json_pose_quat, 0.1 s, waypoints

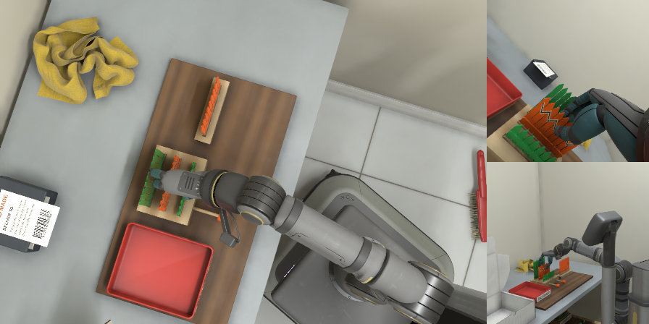R 480 129 115, 31 14 -94, 86 38 34, 17, tips 13 25 104, 18 54 106, 4 54 105. Camera 334 93 1268, 6 -7 -100, -76 -65 0
{"arm": {"position": [0.480, 0.129, 0.115], "rotation": [0.094, 0.536, 0.826, 0.146], "gripper": 0.017, "thumb": [0.013, 0.025, 0.104], "index": [0.018, 0.054, 0.106], "middle": [0.004, 0.054, 0.105]}}

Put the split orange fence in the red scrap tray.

{"arm": {"position": [0.480, 0.130, 0.115], "rotation": [0.095, 0.533, 0.828, 0.146], "gripper": 0.003, "thumb": [0.013, 0.031, 0.104], "index": [0.018, 0.045, 0.106], "middle": [0.004, 0.046, 0.105]}}
